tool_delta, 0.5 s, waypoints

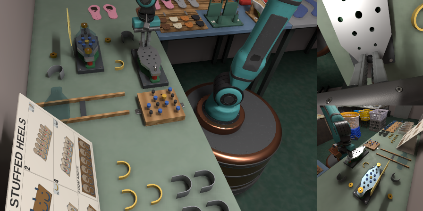R -12 671 1019, 0 100 0, -97 0 -26, 11. Camera 1512, 5 72 69, 100 -7 0

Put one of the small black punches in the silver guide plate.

R500499500500500500515
